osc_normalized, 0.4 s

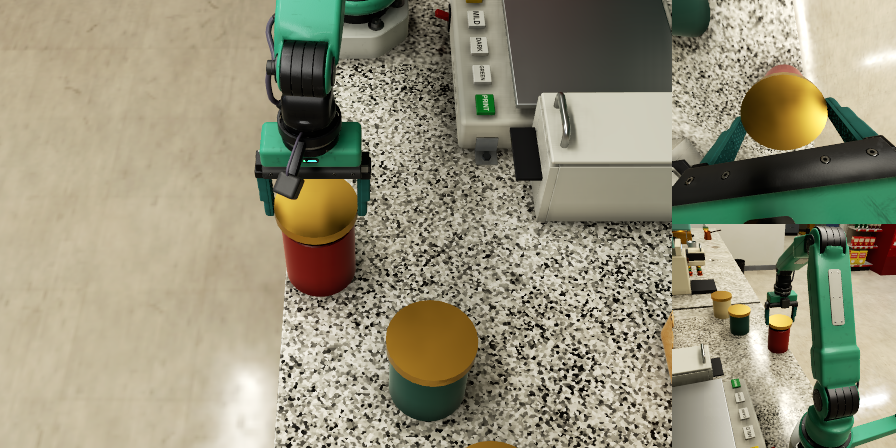R 488 -44 138, 0 0 -100, 0 -100 0, 101. Camera 1159 23 989, -60 -4 -80, -2 100 -3

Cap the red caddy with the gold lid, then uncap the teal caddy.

[-0.039, 0.006, -0.058, -0.023, -0.154, 0.000, -0.60]
